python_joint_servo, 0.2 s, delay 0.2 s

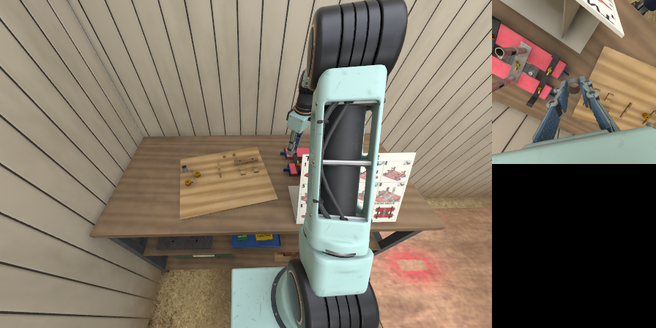R joints -2 32 -15 94 11 55 115, 544 -85 203, 0 1 -100, -73 68 1, 25. Torso joints 444. Base. Head -2 48. Camera -2 132 728, 66 -2 -75, -3 -100 0
arm.servo_j([-0.028, 0.563, -0.268, 1.640, 0.185, 0.965, 2.016])
arm.gripper.move(0.025)
torso.move(0.444)
base.move(0.000, 0.000, 0.000)
head.move(-0.033, 0.845)

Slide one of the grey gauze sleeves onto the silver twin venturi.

arm.servo_j([0.124, 0.661, -0.322, 1.478, 0.235, 1.042, 1.984])
arm.gripper.move(0.020)
